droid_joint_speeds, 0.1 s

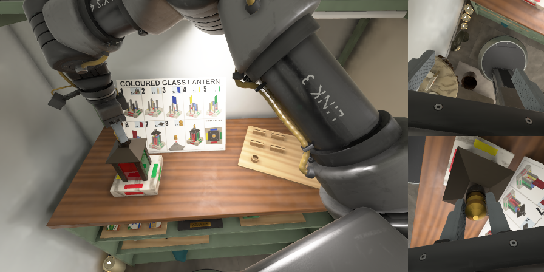R joints 132 -18 -131 73 -46 53 -99, 531 67 221, -1 0 -100, 96 29 -1, 28. L joints -1 144 59 131 -71 60 167, 298 271 407, 16 7 -98, -13 -99 -9, 110. Torso joints 691. Base. Head -21 44. Camera 127 -30 541, 67 -26 -69, -37 -93 0

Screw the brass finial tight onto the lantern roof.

[0.01, -0.01, -0.01, -0.01, 0.01, 0.01, -0.02, 0.77, 0.01, 0.00, 0.00, 0.00, 0.00, 0.00, 0.00, 0.00, 0.000, 0.000, 0.000, 0.00, 0.00, 0.00]
